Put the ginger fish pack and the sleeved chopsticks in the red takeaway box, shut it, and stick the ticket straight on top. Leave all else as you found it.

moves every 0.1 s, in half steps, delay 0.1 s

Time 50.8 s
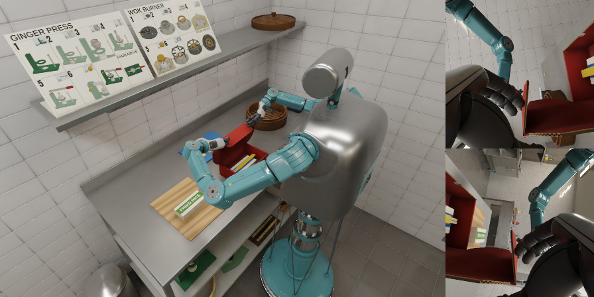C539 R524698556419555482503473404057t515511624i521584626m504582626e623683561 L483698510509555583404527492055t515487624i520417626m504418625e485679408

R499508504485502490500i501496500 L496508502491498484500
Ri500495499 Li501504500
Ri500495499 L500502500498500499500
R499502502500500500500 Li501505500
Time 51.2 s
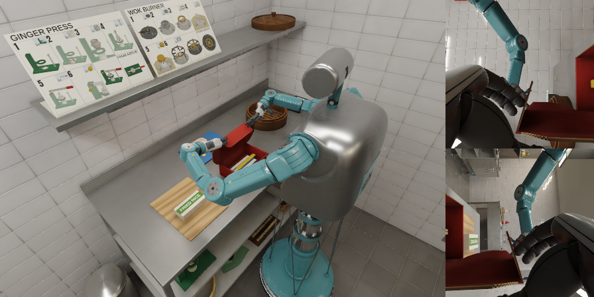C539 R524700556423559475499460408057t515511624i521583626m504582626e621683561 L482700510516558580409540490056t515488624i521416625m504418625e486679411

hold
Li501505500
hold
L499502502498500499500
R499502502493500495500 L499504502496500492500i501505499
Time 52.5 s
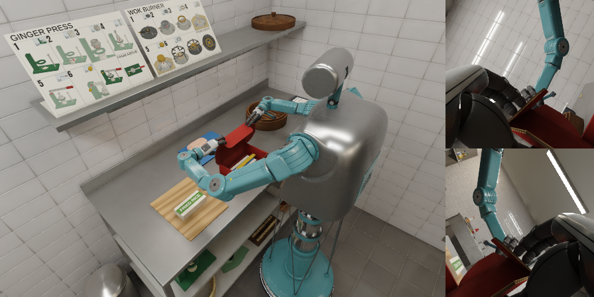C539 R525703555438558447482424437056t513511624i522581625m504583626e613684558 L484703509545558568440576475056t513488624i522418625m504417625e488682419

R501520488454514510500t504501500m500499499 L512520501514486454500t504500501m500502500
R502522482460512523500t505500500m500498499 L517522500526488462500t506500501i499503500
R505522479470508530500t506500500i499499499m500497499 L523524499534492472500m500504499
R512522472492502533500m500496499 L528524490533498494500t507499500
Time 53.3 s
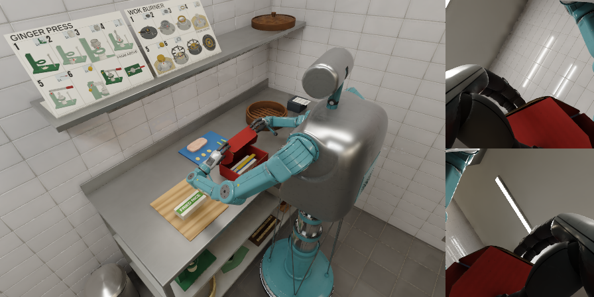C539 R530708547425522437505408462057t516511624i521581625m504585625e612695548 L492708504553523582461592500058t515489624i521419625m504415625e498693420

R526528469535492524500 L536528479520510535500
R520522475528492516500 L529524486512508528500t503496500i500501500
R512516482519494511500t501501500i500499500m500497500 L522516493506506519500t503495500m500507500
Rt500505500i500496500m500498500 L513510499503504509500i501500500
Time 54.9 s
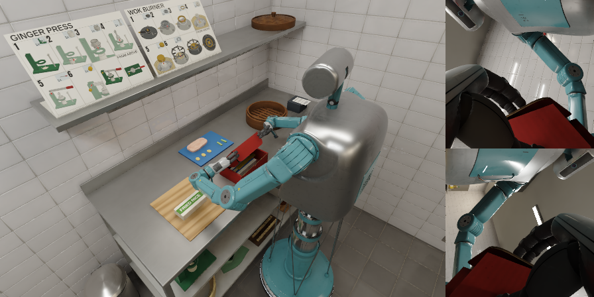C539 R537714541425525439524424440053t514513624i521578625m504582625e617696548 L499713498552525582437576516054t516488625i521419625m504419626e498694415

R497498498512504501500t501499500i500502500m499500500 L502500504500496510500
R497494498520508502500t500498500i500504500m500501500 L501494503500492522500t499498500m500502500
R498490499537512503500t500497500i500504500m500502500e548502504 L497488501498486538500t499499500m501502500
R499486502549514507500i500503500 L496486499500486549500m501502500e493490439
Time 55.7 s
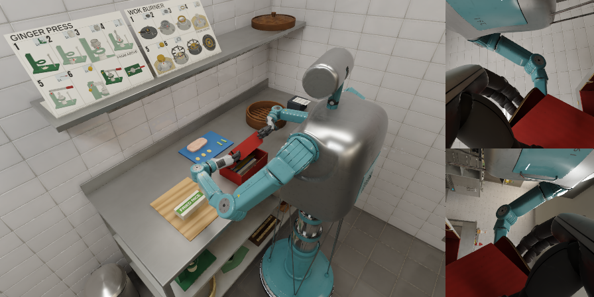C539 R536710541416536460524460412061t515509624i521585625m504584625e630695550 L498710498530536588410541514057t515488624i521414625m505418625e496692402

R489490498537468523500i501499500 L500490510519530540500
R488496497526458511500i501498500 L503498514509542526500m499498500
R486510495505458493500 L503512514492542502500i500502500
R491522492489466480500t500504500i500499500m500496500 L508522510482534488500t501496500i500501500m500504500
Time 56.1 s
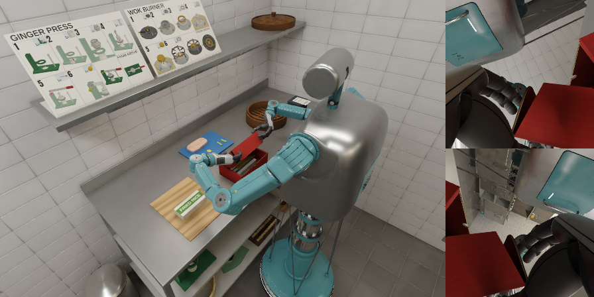C539 R535708540418533452547489412061t515509624i521585625m504584625e623691554 L499708500538532587407511536060t515491624i521415625m504417625e492688409

R497524491490478483500t500505500i500501500m500495500 L511522505485522490500t501495500i501500500m500505500
R502520489499490494500t500501500m500495500 L510520500496512499500t500495500m500505500
R505518489510498507500i500499500m500499500 L511518495505502511500t501499500i500502500m500499500
R507518490515502513500t502504500i500495500 L512518493510496517500t502496500i500506500m500500499
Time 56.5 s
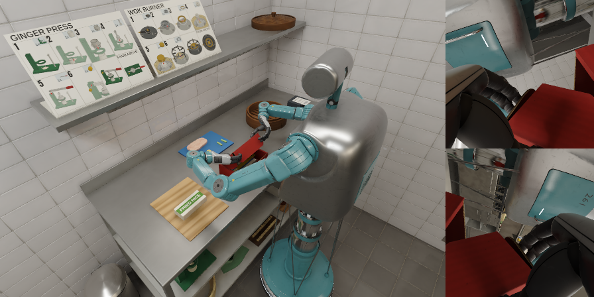C539 R534713538431537437560480423057t514511624i521587625m504580625e611688554 L501712500555537575416520551056t514488624i521414625m504421625e491686421

R507516493518504517500t502509500i500493500m500499500 L509518494515496520500t503492500i500509500m500502500
R508518491519504518500t502511499i500492500m500498499 L509518494517496521500t503490499i500509500m500503500
R510520490520504521500 L510522492517496521500
R513524487521502522500t502511499i499493500m500496500 L514526490517496524500t503490499i499509500m500504500
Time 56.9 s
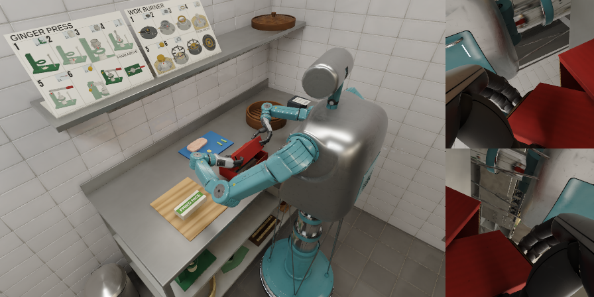C539 R536716537426536443560497420051t514514624i521582625m504579625e618691554 L502716499548536580414503551050t514485624i521418625m504422625e492688415

R516530487524502521500i499493499m500496500 L516530487520498528500
R516534487526502523500t502510499i499493499m500496500 L516534487521498529500t503491499i499507499m500504499
R513538487526502525500t502510499i500494500m500496500 L516536487523498530500t503490499i500506499m500504499
R515536486523500523500t501506500i500497500m500498500 L516536487519500525500t502494500i500503500m500502500
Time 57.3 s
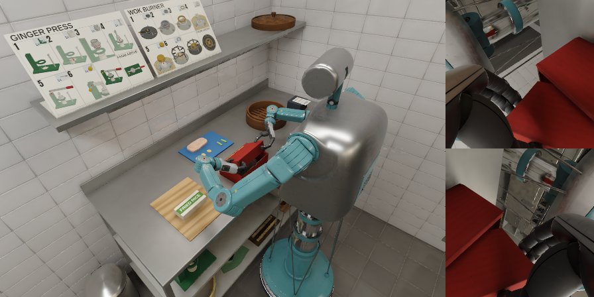C539 R538722534420533451557520421043t514518624i521577625m504575625e627694552 L505722497540533586415479548044t514482624i521423625m504425625e494690406

R519530484508496506500t500501500i500501500m500501500 L519530484504504508500t500499500i500499500m500500501
R517526482493494488500t500498500i500503500m500502500 L520526485488504489500t500502500i500497500m500498500
R515528486483496476500t501498500i500503500m500502500 L516528487479504478500t500502500i500497500m500497500
R511528488478496473500t502499500i500502500m500502500 L514528490475504476500t501501500i500498500m500497500
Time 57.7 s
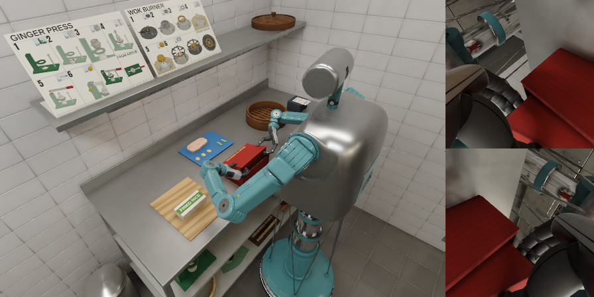C539 R542728531419532451557530424047t512516624i521579625m504577625e632695550 L509728494538532587417470548047t512485624i521421625m504424625e496692401

R507528490479498474500t502500500i500502500m500502500 L509528494477504477500t502500500i500498500m500497500
R503524495485498480500t502499500i500503500m500503500 L505524496482502480500t502501500i500497500m500497500
R502516497491500489500i500501500 L502516497i500498500
R501508498496500495500 L503508499495500497500
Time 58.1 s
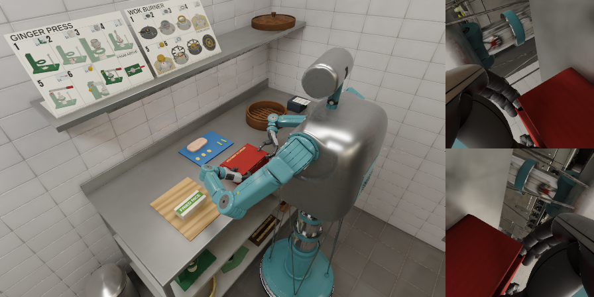C539 R544734529426538445562509422053t513513624i521582625m504579625e627696550 L511734492546538580415492552054t512488624i521418625m504420625e497693407

Lt503500500
Rt503501500 Lt503499500
Rt503502500
hold
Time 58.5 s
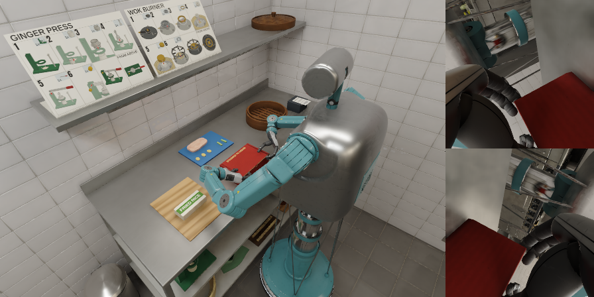C539 R544735529426539444562506422055t513512624i521582625m504581625e626696549 L511735492547539580415494553056t513489624i521418625m504419625e497694407

Rt503502500
L498502499t503498500
R499502497 L498502496
R501502488t503502500 L499502487
R503502475t503503500 L501502477
R504502466498500499500 L503502468
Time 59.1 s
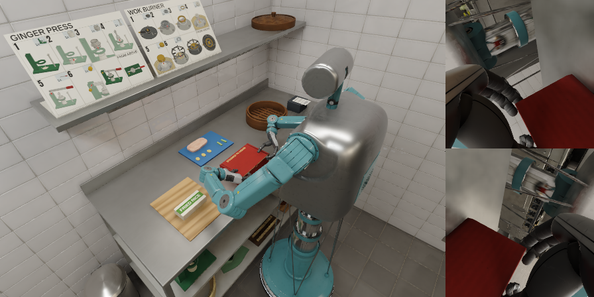C539 R544735528426539445562506422055t513512624i521582625m504581625e626697549 L511735491547539580415494553055t513488624i521418625m504419625e497694407

R502502462 L504502462t504498500
R502502462t504503500 L501502460
R503502463e510514482 L502502462
R503502471 L502502470t505498500
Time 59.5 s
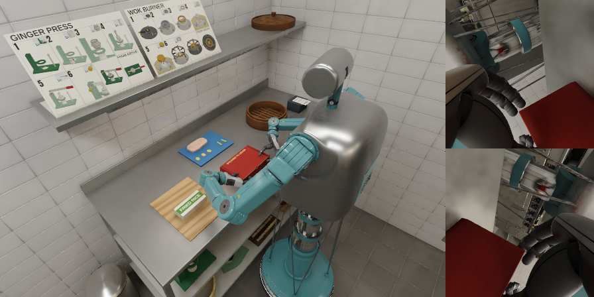C539 R544735520426538445562506422054t513513624i521582625m504581625e629698547 L512735483547539580415494553055t513488624i521418625m504419625e497693400

R502502480 L500502478
R501502488 L501502488
hold
hold
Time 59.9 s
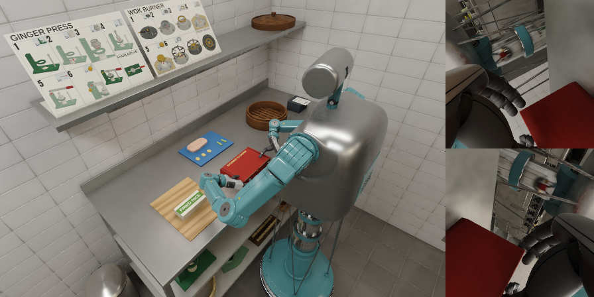C539 R545735517426538445562506422054t514513624i521582625m504581625e630700545 L512735480547539580415494553054t513488624i521418625m504419625e498692396

R503484502t504503500i500499500m500499500 L498492496t505498501
R507460507t502508500i500493500m500493500 L497476493
R512424518t500511500i500488500m500488500 L494452491
R516400526i500488500 L491434489t500501500m500499500
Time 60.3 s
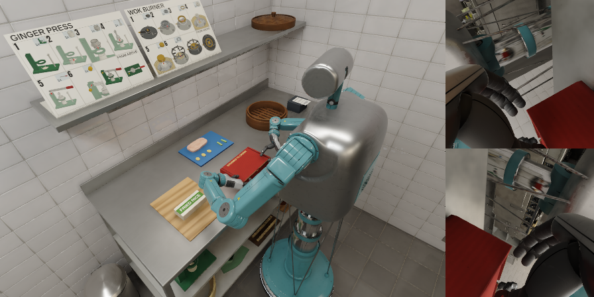C539 R546729518426539445562506422044t516518624i521578625m504576625e631699546 L511732479547539579415494553053t517486625i521418625m504419625e497691394

R526392537492508497500t499502500i500499500m500500499 L482428480501500498500t498502500
R535400548485516494500t499498500i500499500m500498500 L474432467t497502500m500499500
R549418563474530489500i500499500m501500500 L466442455t498502500m500499500
R557436576462542484500t500503500i500495500m500497500 L460454446
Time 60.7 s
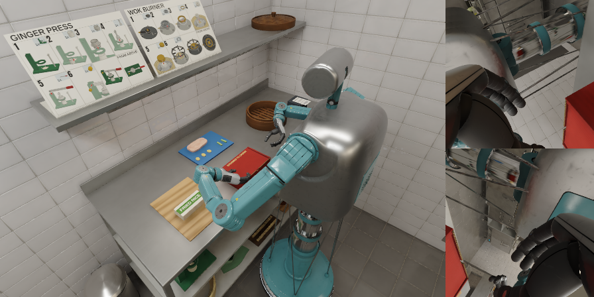C539 R552708527423538448555498417034t515522624i521572625m504570625e639692553 L507717474547539580415494552055t515488625i521418625m504418625e494685388

R563456582455550481500t500501500i500498500 L458460442
R563470585452554482500m500499500e600472479 L456462441
R565478586451556479500t500504500i500497500m500498500e598470470 L456464443
R565480586451558479500t500499500i500499500m500501500 L459468447
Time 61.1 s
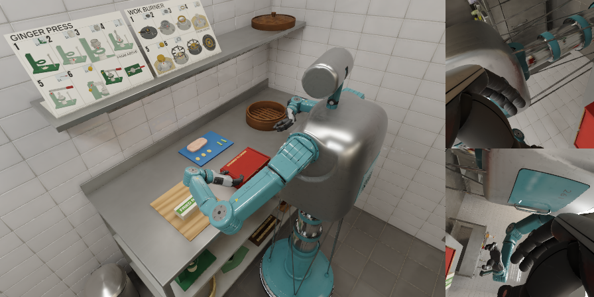C539 R564699544413536467520465408031t515523624i521569625m504569625e659686552 L498709462546539580415494552056t515488625i521418625m504418625e492677380

R563482585453558480500t500504500i500497500m500499500 L468476459
R562486586452558482500t500501500i500501500m500501500 L480484472
R562490586454560483500 L492492487
R562494586455562484500
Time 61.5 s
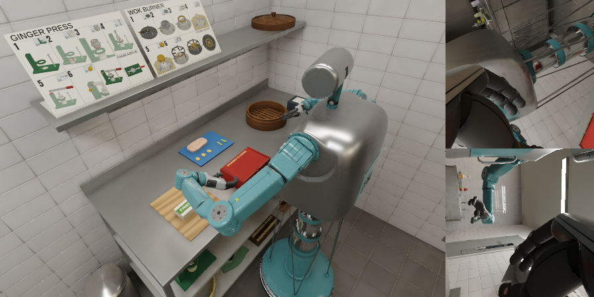C539 R577696563410542491478436426027t515526624i521567625m504568625e677677546 L492704454547538580415494553056t515488625i521418625m504418625e491671375

R561498588457562488500
R563504589459564489500
R561508591461566490500
R561512591461568490500
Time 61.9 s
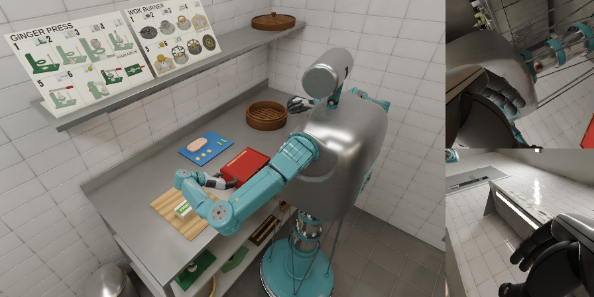C539 R590696582416552516446423466028t515526624i521568625m504569625e688673535 L492704454547538580415494553056t515488625i521418625m504418625e491671375

R560516592462568491500
R559516591464568490500
R559518591465568491500
R557516587467564492500
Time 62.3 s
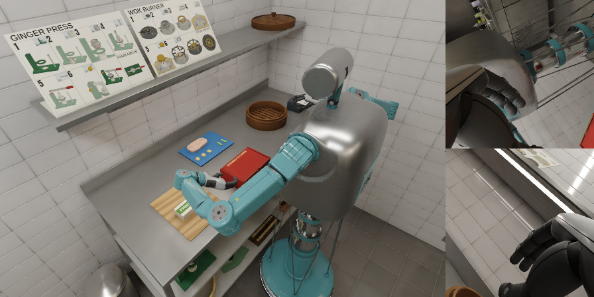C539 R603699602433565537436425517028t515526624i521568625m504569625e693670528 L492704454547538580415494553056t515488625i521418625m504418625e491671375

R545514569473552494500
R529510546482536495500
R515506525492520497500
hold
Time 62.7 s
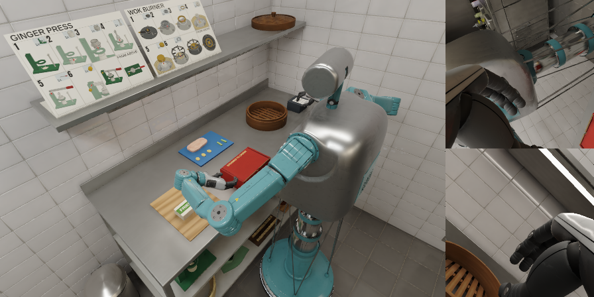C539 R612702614449574544444433549028t515526624i521568625m504569625e695665529 L492704454547538580415494553056t515488625i521418625m504418625e491671375

hold
hold
B499497500
B497489500
B493476500
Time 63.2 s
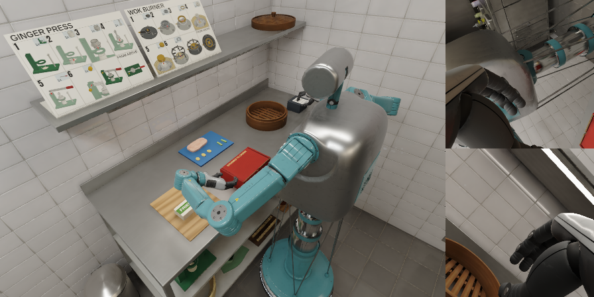C539 R613702615450574545445433550028t515526624i521568625m504569625e695665529 L492704454547538580415494553056t515488625i521418625m504418625e491671375

B489464500
B487454500
L503498502 B485446500
B483442500
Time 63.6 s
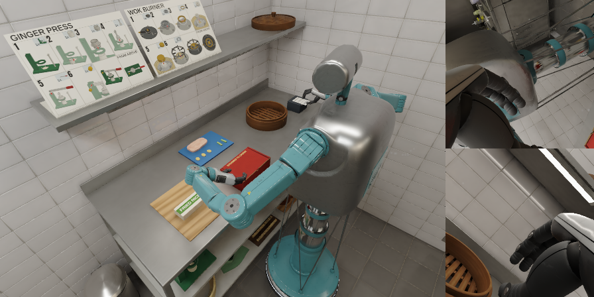C539 R625702623450574545445433550028t515526624i521568625m504569625e708665537 L505704462547538580415494553056t515488625i521418625m504418625e504671383

B482440500
B483441501
B484445501
B486452500
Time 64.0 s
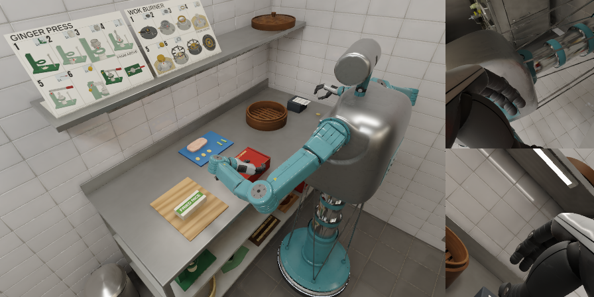C539 R649702638450574545445433549028t515526624i521568625m504569625e731665552 L528704476547538580415494553056t515488625i521418625m504418625e527671398

B489461500
B492472500
B495484500
hold
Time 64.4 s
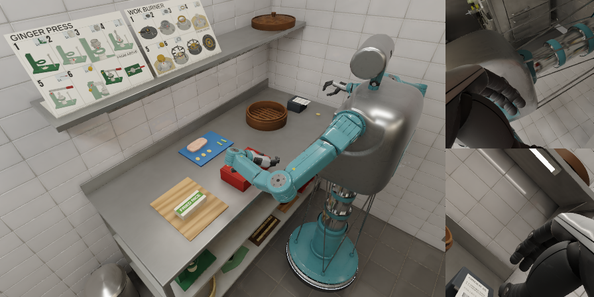C539 R665702648450574545445433549028t515526624i521568625m504569625e746665562 L544704486547539580415494552056t515488625i521418625m504418625e543671408

hold
R492510504 B500500500
R489526516
R483548532500502500500
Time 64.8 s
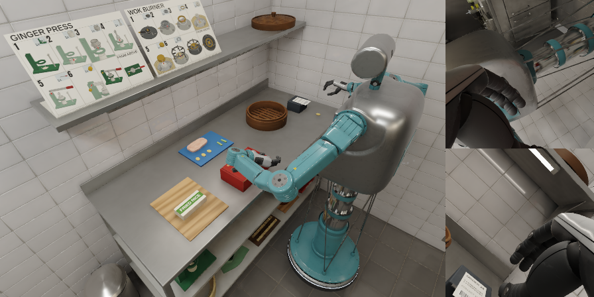C539 R664702648450574545445433549028t515526624i521568625m504569625e747666563 L545704486547538580415494552056t515488625i521418625m504418625e544671408

R473564540
R466574542500502500500
R467576541500502500500
R475572534
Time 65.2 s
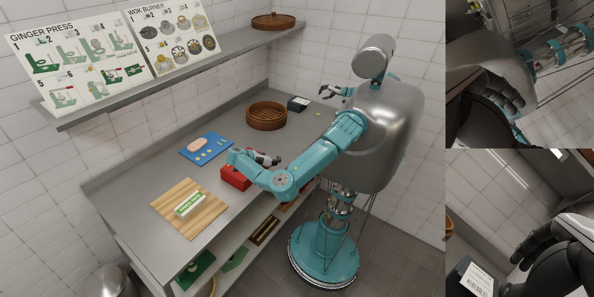C539 R660715656450574545445433550028t515526624i521568625m504569625e739676569 L545704487547538580415494553056t515488625i521418625m504418625e544671408

R480564525499502497500
R485548514
R491532506
R496516502
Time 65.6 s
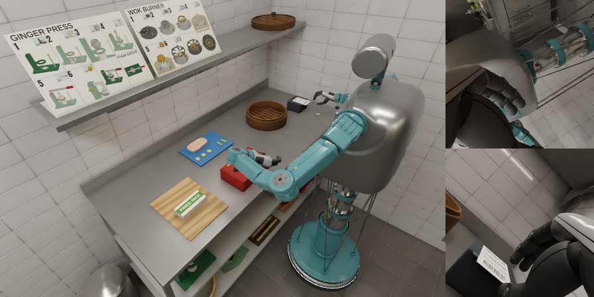C539 R655728662451574546445433551028t515526624i521568625m504569625e729685572 L545704487547538580415494553056t515488625i521418625m504418625e544671408

hold
hold
hold
R497504505
R489510512
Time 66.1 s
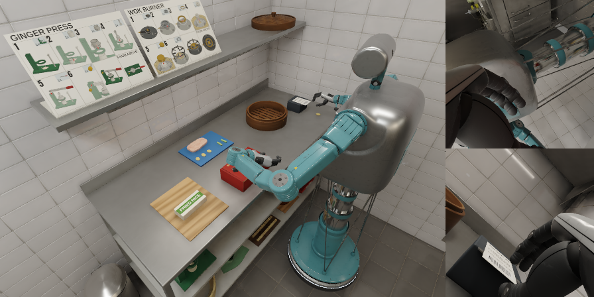C539 R655730662452575546445433551028t515526624i521568625m504569625e727686572 L545704487547538580415494553056t515488625i521418625m504418625e544671408

R480518522501500503500
R471522531
R469520532
R471514528
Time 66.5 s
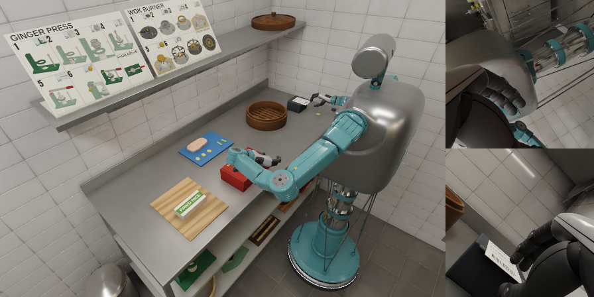C539 R651734666451574546446433550028t515526624i521568625m504569625e721689576 L545704487547538580415494553056t515488625i521418625m504418625e544671408

R473508525
R477504523
R483502518
R489500509
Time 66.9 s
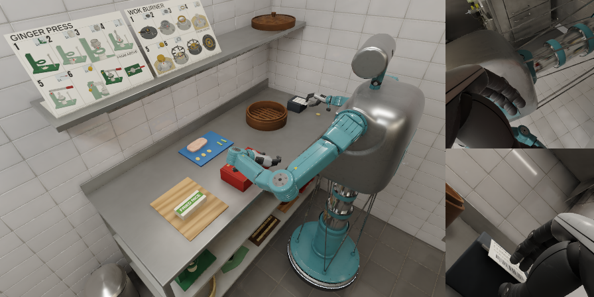C539 R645736672450574546446432550028t515526624i521568625m504569625e713690581 L545704487547538580415494553056t515488625i521418625m504418625e544671408

R495500504
hold
hold
Rt500502500i500497500m500498500
Rt500504500i500495500m500496500
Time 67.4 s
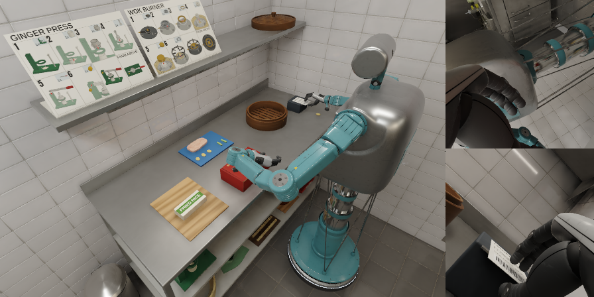C539 R644736673451574546446433551028t515526624i521568625m504569625e711690582 L545704487547538580415494553056t515488625i521418625m504418625e544671408

Ri500495500m500496500
Rt500504500i500495500m500496500
Rt500503500i500495500m500496500
Rt500503500i500494500m500496500
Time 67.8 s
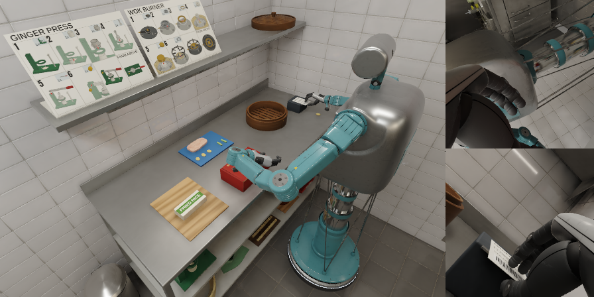C539 R644736673451574546446433551017t515530624i521561626m504564625e711690582 L545704487547538580415494553056t515488625i521418625m504418625e544671408

Rt500503500i500494500m500495500
Rt500503500i500494500m500495500
Rt500504500i500499499m500495500
Ri500500499m500495500
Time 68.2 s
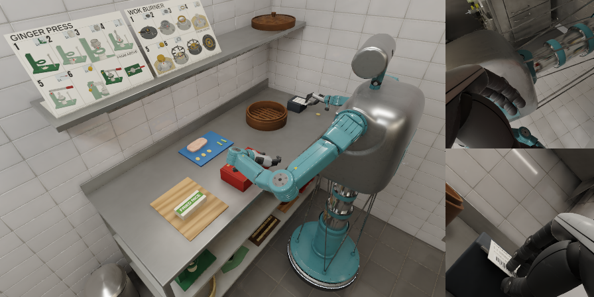C539 R644736673451574546446433551009t516533624i521556626m504558625e711690582 L545704487547538580415494553056t515488625i521418625m504418625e544671408

Rt500505500m500501500
Rt500506498i500495499m500498499
Rt500507498i500493499
hold
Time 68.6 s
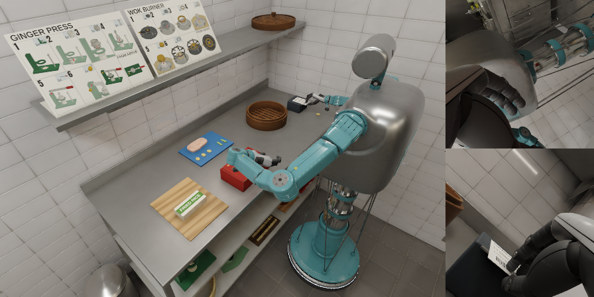C539 R644735673451574546446432550007t515535625i521555625m504558626e711690582 L545704487547538580415494553056t515488625i521418625m504418625e544671408

Rt500506498
Ri499496498
hold
hold
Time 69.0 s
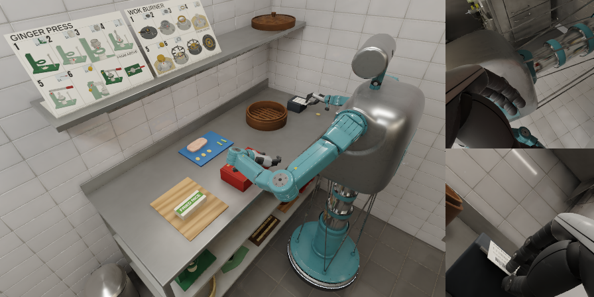C539 R644735673450574546446432550006t515535624i521554625m504557625e711690582 L545704487547538580415494553056t515488625i521418625m504418625e544671408

R500500500t500507498i500495498m500498499
R500492500
R500480500t501509498i500493498m500497499
R500468500t501509497i499492497m500497499
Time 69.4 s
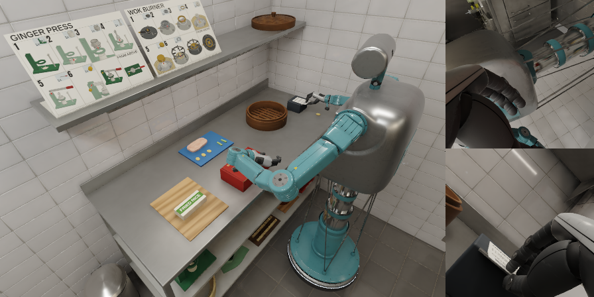C539 R644734673451574546446432551002t515537623i521554625m504556625e712690582 L545704487547538580415494553056t515488625i521418625m504418625e544671408

R501456498t501508498i499491497m500497499
R505444496t501508497i499490496m500497499
R510428492t501508497
R512418489t501510497i499491497m501496499
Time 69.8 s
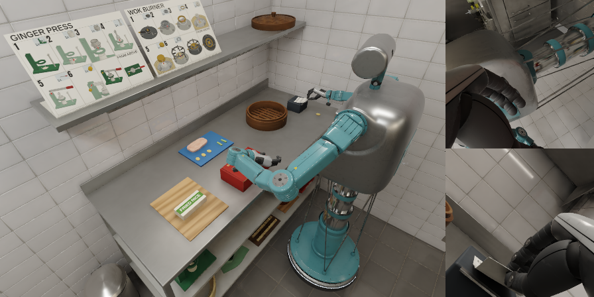C539 R644724673451574546446433551000t515540623i521550624m504554624e718685583 L545704487547538580415494553056t515488625i521418625m504418625e544671408

R511410481
R500410471500500500500t502511496
R472426449t502512496i500490496m500496498
R441446430
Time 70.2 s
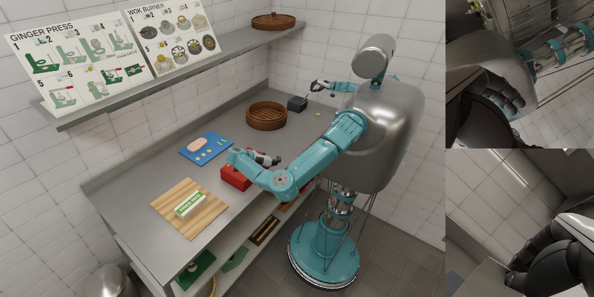C539 R645706668451574546446433551000t515540623i520550625m505553625e729673583 L545704487547538580415494553056t515488625i521418625m504418625e544671408

R419466420e500500500
R410480416
R407486417
R406488414
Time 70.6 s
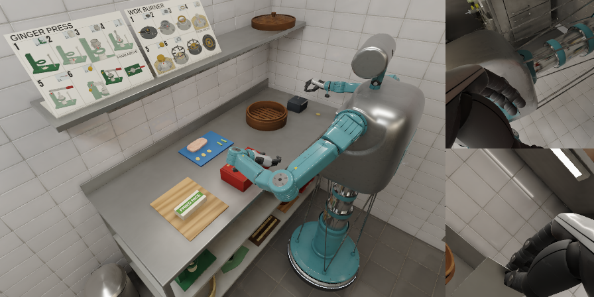C539 R628699651451574546446433551000t515540623i521550625m504553624e730671583 L545704487547538580415494553056t515488625i521418625m504418625e544671408

R406488414
R406488414e439552507
R408490415e430558500
R409492413502498504500e420566489
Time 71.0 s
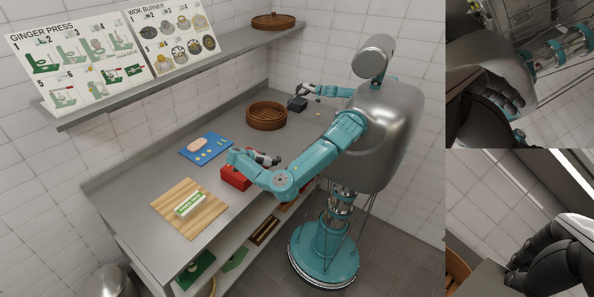C539 R609697633451574546446433551000t515540623i521550625m504553624e719681585 L545704487547538580415494553056t515488625i521418625m504418625e544671408

R410494412504498505500e412570476
R412496408504498505500e409568467
R414498407505498506500e407562455
R414500407507498507500e408558447
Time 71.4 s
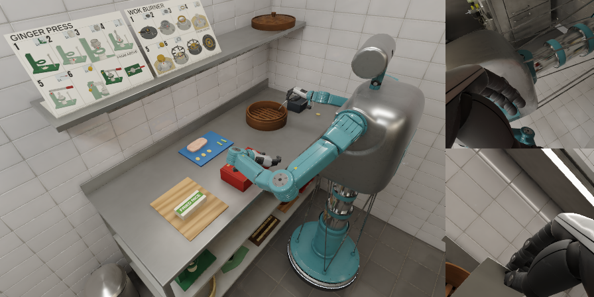C539 R590696614449571548448430549000t515540623i521550625m504553624e701696580 L545704487547538580415494553056t515488625i521418625m504418625e544671408

R414502407509500508500e409550438
R415504405508500510500e413542433
R416504406508498510500t502511496m500495498
R416504406508498510500e419522437
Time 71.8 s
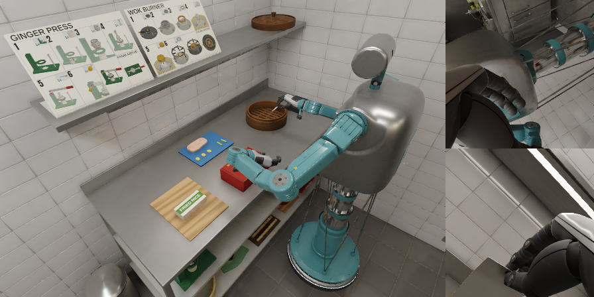C539 R572696595444565552452424544000t515540623i521550625m504553624e682706568 L545704487547538580415494553056t515488625i521418625m504418625e544671408

R416504406509498508500e422504458
R420504411507498507500e426498464
R440502432505498506500e443496466
R461502454504498505500
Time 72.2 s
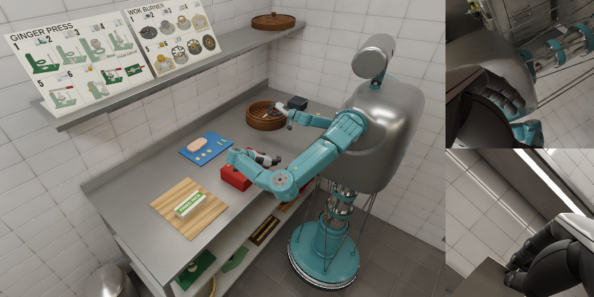C539 R555696576440559555457419539000t516540623i521550625m504552624e665708557 L545704487547538580415494553056t515488625i521418625m504418625e544671408

R481500478
hold
hold
hold
hold
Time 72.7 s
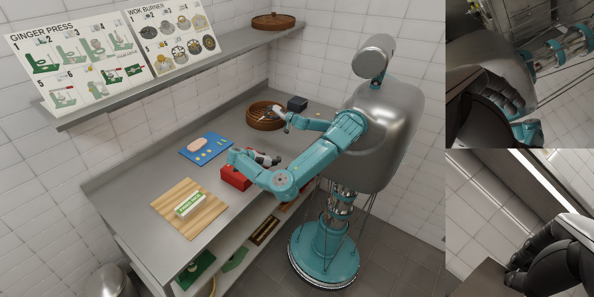C539 R551696572439557555458418538000t516540623i521550625m504552624e660708553 L545704487547538580415494553056t515488625i521418625m504418625e544671408

hold
B499503500
B497512500
B493525500
B490538500
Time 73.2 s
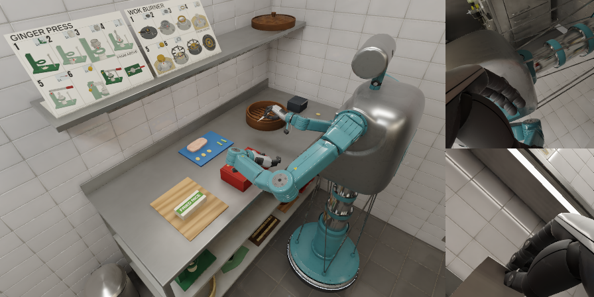C539 R550696570439557555458418538000t516540623i521550625m504552624e660708551 L544704485547539580415494553056t515488625i521418625m504418625e543671407

R496500492 B488548499
Rm501495497 B486555499
B484559500
B484559500
